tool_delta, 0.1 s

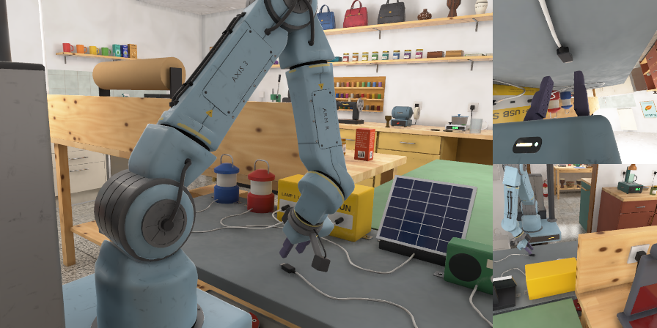R 91 330 758, -30 85 44, -83 0 -56, 35. Base. Camera 379, 0 18 98, 100 -2 0

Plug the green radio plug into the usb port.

R508501515500500500501
